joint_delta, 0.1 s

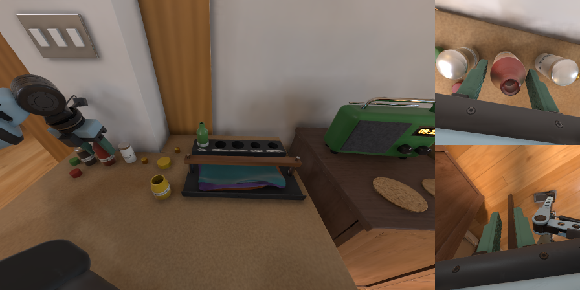R joints 141 111 -82 144 -76 105 -56, 268 -429 62, 1 0 -100, -100 -1 -1, 20. L joints 138 93 -88 113 85 -90 39, 449 527 60, 24 8 -97, 33 -94 0, 56. Torso joints 221. Base. Head 22 38. Camera 251 32 371, 73 29 -62, 37 -93 0

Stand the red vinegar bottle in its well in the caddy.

L494494497492496510499500 B500500500
